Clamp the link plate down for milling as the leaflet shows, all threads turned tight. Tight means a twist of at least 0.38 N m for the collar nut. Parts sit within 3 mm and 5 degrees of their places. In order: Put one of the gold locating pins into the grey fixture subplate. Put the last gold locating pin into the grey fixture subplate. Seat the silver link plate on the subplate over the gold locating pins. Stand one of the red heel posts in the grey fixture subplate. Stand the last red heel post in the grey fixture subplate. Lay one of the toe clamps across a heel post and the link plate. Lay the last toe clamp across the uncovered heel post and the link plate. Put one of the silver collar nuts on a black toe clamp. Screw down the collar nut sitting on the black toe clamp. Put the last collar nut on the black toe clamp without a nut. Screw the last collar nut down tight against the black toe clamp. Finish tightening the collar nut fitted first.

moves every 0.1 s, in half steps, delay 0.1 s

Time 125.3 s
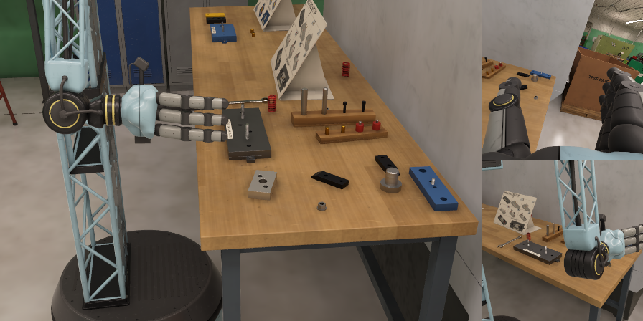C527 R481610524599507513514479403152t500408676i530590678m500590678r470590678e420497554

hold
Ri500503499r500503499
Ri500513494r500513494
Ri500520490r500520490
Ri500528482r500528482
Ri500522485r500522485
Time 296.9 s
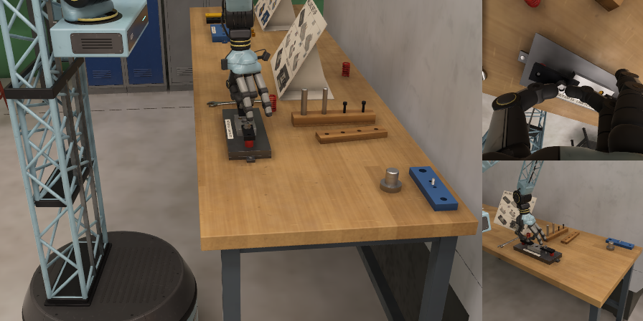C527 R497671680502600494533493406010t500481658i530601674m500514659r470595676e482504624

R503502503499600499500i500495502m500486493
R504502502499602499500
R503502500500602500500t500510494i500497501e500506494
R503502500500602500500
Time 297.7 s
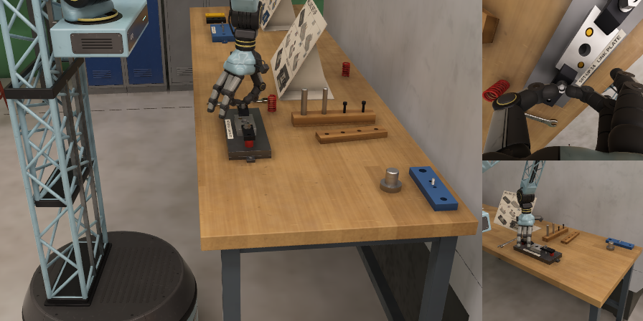C527 R497671681494600497411493455010t500481658i530595676m500514659r470595676e482504623

R504502499500598500500
R503502497500594500500
R501502499499592501500
R501502499499590501500
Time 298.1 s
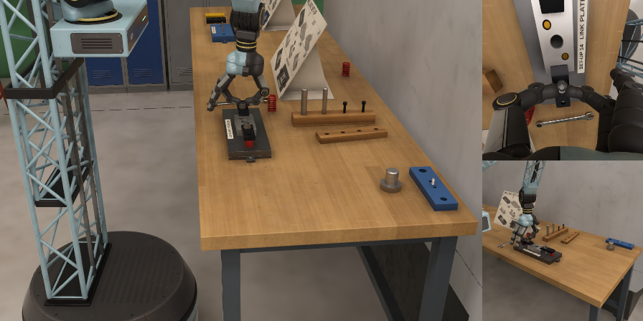C527 R497671681493600502403493521010t500481658i530595676m500514659r470595676e481502625

R501502499500588500500
R501502499500586500500e498482527
R501502499500584500500
R501502499500582500500e500480538
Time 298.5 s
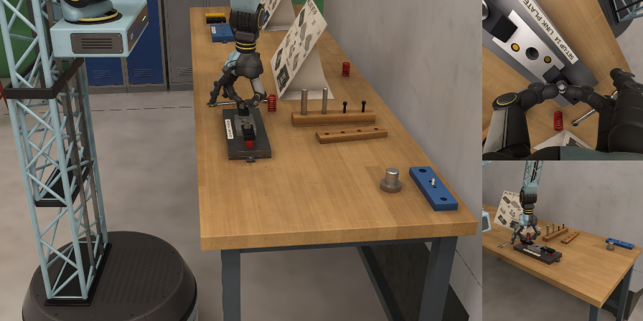C527 R497671681495600506433492574010t500481657i530595676m500515659r470595676e480498631

R501502499499568501500t500506496m500491496
R501502499499536501500t500501500m500498500
R501502499500496500500t500499500m500501500
R499502499500456500500
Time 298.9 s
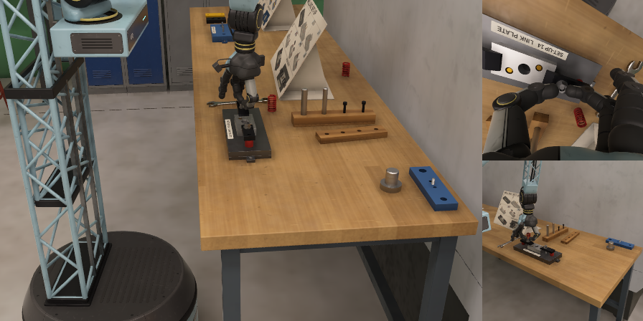C527 R497671681496600507456493590011t500481658i530595676m500515660r470595676e480496635

R499504499500430500500t500498500m500501500
R500502500500418500500t500498500m500501500
R500502500500414500500t500495500m500504500
R500502500501412499500t500494500i500513493m500506500r500513493
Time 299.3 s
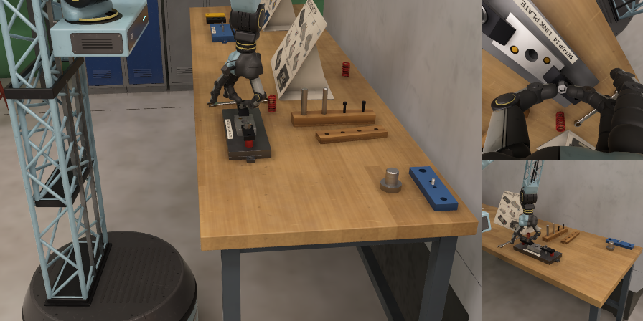C527 R497671681494600504416493554016t500479657i530595676m500518660r470595676e481500628

R500502500501410499500i500520489m500506500r500519490
R501500499500410500500t500499500r500523486e502520476
R500498500500408500500i500515490m500501500
R499500499500406500500i500512491
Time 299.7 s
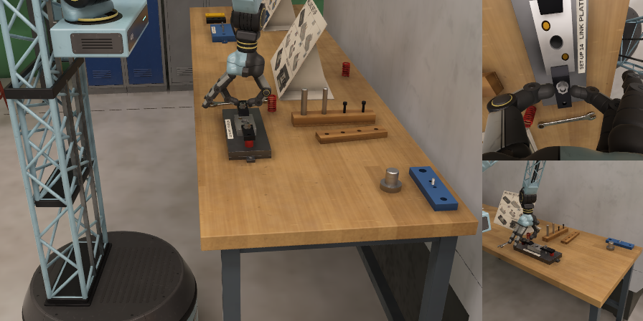C527 R497671681493600500401493491025t500475657i530614665m500523660r470617664e481504623

R499500499500404500500i500510492r500505495
R500500500500404500500r500505495
R501500501500404500500
R500500500500402500500r500505496e503508494
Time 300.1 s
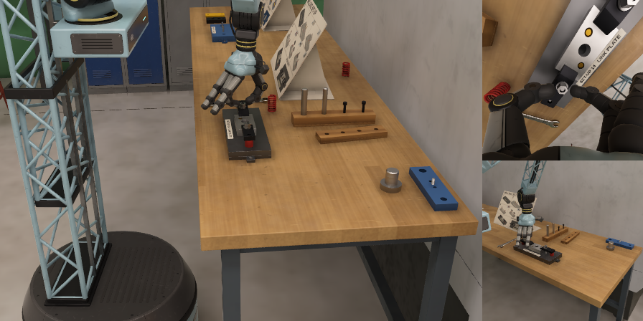C527 R497671681495600495430493429024t500475657i530624658m500523660r470618663e482506623

R500500500500402500500
R499500499500400500500
R500500500500400500500r500504496
R501500501501400501500
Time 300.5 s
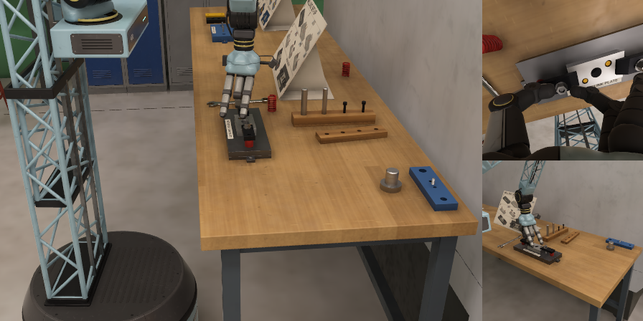C527 R497671680499600493494493400024t500476657i530624657m500523660r470622659e483506623

R501500499503402500500r500503497e497496497
R500500500501402499500r500505496
R500500500500404500500e496492504
R499500501500406500500r500503497
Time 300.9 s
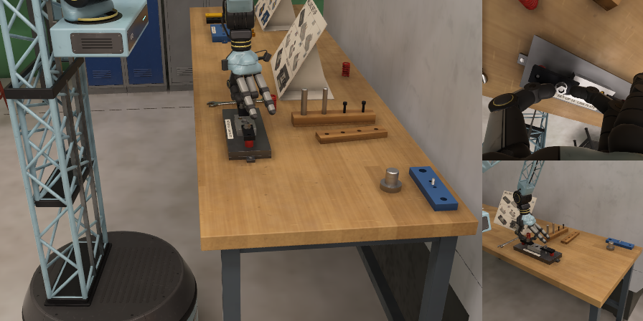C527 R498671681504600495561493421024t500476657i530624657m500523660r470624657e482505624

R500498500500410500500
R500498500501410499500e494486508
R500500500500412500500
R500500500500426500500e497488508
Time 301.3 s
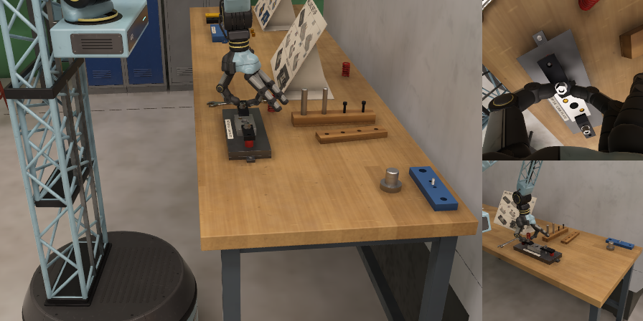C527 R498671681507600498597493475024t500476657i530624657m500523660r470625657e481502626

R500498500500458500500
hold
R500500500
hold
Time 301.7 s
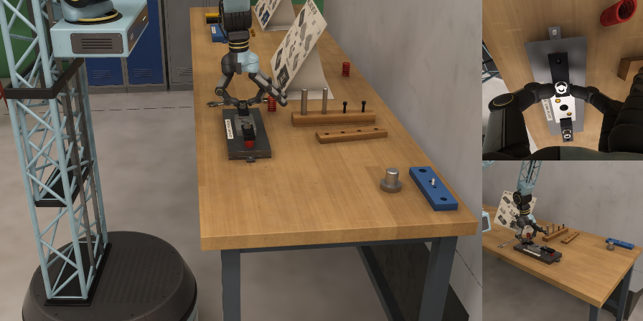C527 R498671681507600499600493493024t500476657i530624657m500523660r470625657e481501626

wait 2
R499504501500494500500t500502500m500498500
R496508501500488500500t500505500m500496500
Rm500496500
R499502501500500500500m500496500
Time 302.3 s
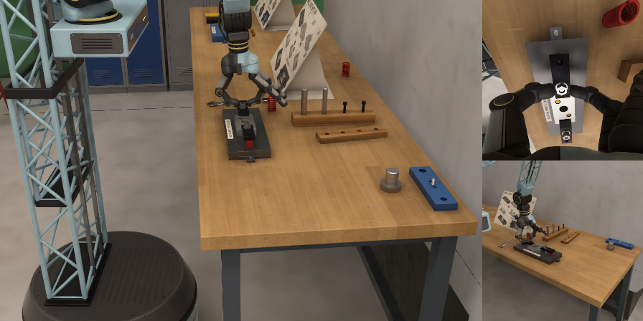C527 R497672681507600500600493498019t500478657i530624657m500521660r470625657e481502627

R500500500500506500500t500503500m500496500
R500500500500512500500t500498500m500496500
R500500500500538500500t500505497i500497502m500490495r500497503
R500500500500568500500t500512492i500493506m500479487r500493506e502516479
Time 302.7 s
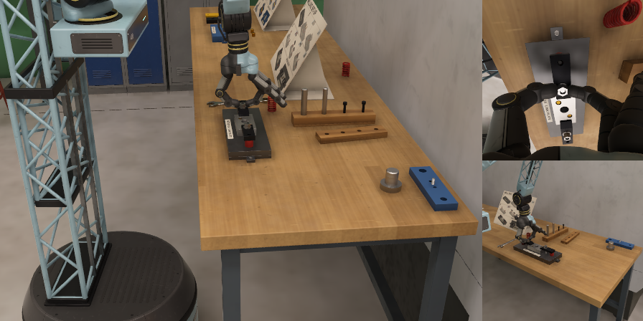C527 R497672681507600499599493491015t500479658i530624657m500518660r470625657e482502626

R499500499500586500500t500519488i500493506m500471479
R499500499500592500500i500492506r500492506
R499500499500594500500t500520488i500492506m500469479r500492506e505518485
R499500499500594500500i500492506r500492506
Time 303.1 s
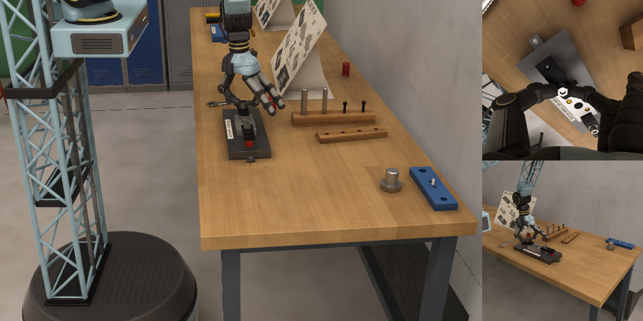C527 R497672681505600496576493435015t500480658i530616664m500518660r470617663e482506622

R499500499500596500500i500492505r500492505e503516486
R496502498499596499500i500492505m500468478r500492505
R496502498499598499500i500492505r500492505
R496502498500598500500i500492505r500492505e502512490
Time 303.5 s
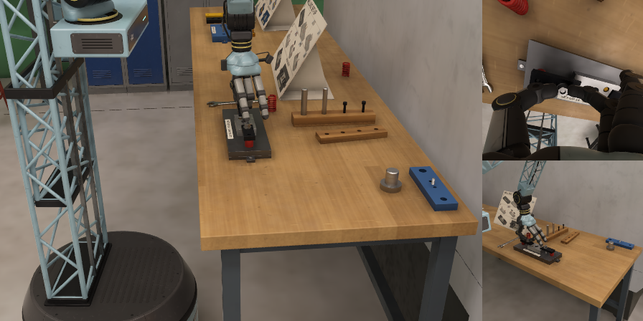C527 R497672681502600493517493402015t500480658i530606670m500518661r470607670e483508620

R494502500500600500500i500492504r500492505
R494502500499598501500i500496502r500494503
R496502501499598501500i500497501e500506492
R494502503500598500500i500497501
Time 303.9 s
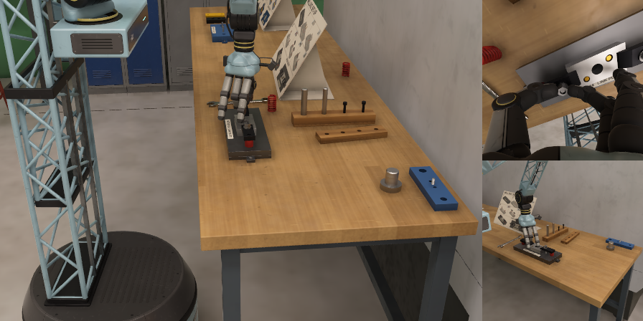C527 R497672681496600494448493415014t500480658i530598675m500518661r470599675e483510618

R494502503500592500500r500498501
R494502503500572500500
R494502503500552500500
R496504504500542500500
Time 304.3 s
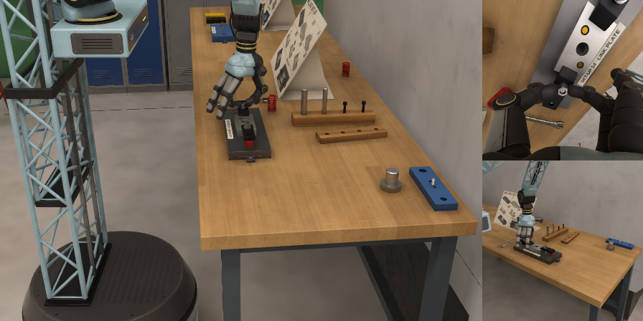C527 R497672680494600497409493458014t500480658i530595676m500518661r470597676e482509618

R496504504501542501500
R496506504501542501500e502504496
R496506504499538501500
R496506504499524501500
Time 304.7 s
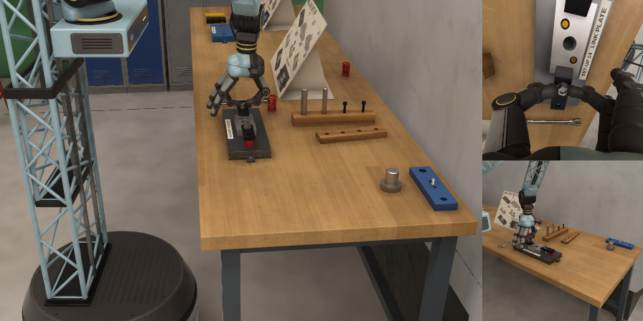C527 R497672681494600500401494486013t500480658i530595676m500516660r470596676e482508618

hold
hold
R496504504500502503500
R496504504500514503500
